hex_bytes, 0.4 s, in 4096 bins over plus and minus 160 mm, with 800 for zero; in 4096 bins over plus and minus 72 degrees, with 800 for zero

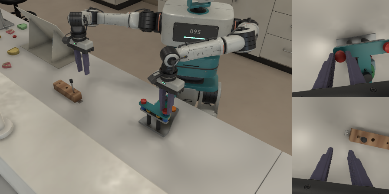R -294 780 1177, 0 100 -3, -80 1 60, 36. L 91 807 927, 0 100 0, -76 0 65, 26. Base. Camera 966, 1 62 78, 100 -1 0

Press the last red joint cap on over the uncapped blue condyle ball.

958ABC9947F57D293FB71800800800800800800FFD800800800
